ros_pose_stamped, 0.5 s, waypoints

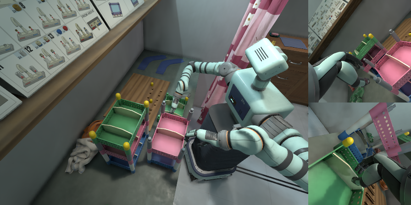R 460 -134 73, 25 -1 -97, 45 88 10, 18, tips 12 24 104, 20 55 106, 5 55 106. L 487 258 388, 27 -11 -96, -85 45 -29, 38, tips 12 -14 104, 20 -65 105, 6 -65 105. Base. Camera 693 498 935, -10 -64 -76, -99 12 3
right_pose: {position: {x: 0.4602, y: -0.1339, z: 0.0730}, orientation: {x: 0.239, y: 0.963, z: 0.023, w: 0.125}}
right_gripper: {position: 0.0182}
right_thumb: {thumb_x: 0.0123, thumb_y: 0.0241, thumb_z: 0.1040}
right_index: {index_x: 0.0201, index_y: 0.0548, index_z: 0.1057}
right_middle: {middle_x: 0.0049, middle_y: 0.0549, middle_z: 0.1058}
left_pose: {position: {x: 0.4867, y: 0.2580, z: 0.3884}, orientation: {x: -0.511, y: 0.847, z: -0.118, w: 0.086}}
left_gripper: {position: 0.0384}
left_thumb: {thumb_x: 0.0125, thumb_y: -0.0140, thumb_z: 0.1043}
left_index: {index_x: 0.0199, index_y: -0.0650, index_z: 0.1052}
left_middle: {middle_x: 0.0058, middle_y: -0.0650, middle_z: 0.1049}
base: {forward: 0.0000, left: 0.0000, turn_left: 0.000}

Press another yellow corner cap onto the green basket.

right_pose: {position: {x: 0.5221, y: -0.2075, z: 0.0968}, orientation: {x: 0.347, y: 0.935, z: 0.014, w: 0.068}}
right_gripper: {position: 0.0366}
right_thumb: {thumb_x: 0.0122, thumb_y: 0.0147, thumb_z: 0.1050}
right_index: {index_x: 0.0201, index_y: 0.0638, index_z: 0.1055}
right_middle: {middle_x: 0.0049, middle_y: 0.0642, middle_z: 0.1056}
left_pose: {position: {x: 0.4866, y: 0.2580, z: 0.3885}, orientation: {x: -0.511, y: 0.847, z: -0.118, w: 0.086}}
left_gripper: {position: 0.0386}
left_thumb: {thumb_x: 0.0126, thumb_y: -0.0141, thumb_z: 0.1043}
left_index: {index_x: 0.0196, index_y: -0.0654, index_z: 0.1051}
left_middle: {middle_x: 0.0058, middle_y: -0.0651, middle_z: 0.1048}
base: {forward: -0.0001, left: -0.0001, turn_left: 0.000}
